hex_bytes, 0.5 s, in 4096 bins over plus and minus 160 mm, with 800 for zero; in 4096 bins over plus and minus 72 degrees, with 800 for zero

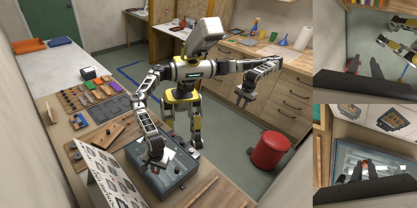R 5 784 451, 0 100 0, -93 0 37, 17. L 513 686 819, 0 100 0, -53 0 85, 32. Base. Camera 888, 1 64 77, 100 -1 0

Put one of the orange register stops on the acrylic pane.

8077FD81D800800800EBE800800800800800800B45800800800
